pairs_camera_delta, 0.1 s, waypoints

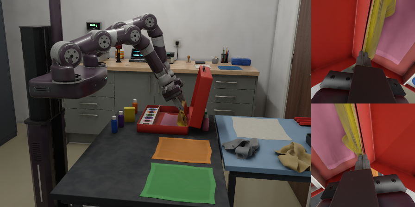R 136 27 1602, 49 85 18, 86 -45 -24, 3. L 160 -24 1776, 51 84 17, -85 46 25, 3. Base. Camera 586, 1 -96 -28

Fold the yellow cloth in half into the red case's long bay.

R: position x=-20 y=+14 z=+2 rotation rx=-0.6 ry=+0.2 rz=-0.6 grip=-3 | L: position x=-18 y=+11 z=+6 rotation rx=+0.5 ry=-0.4 rz=-0.6 grip=-3 | base forward=+0 left=-1 turn_left=+0.0
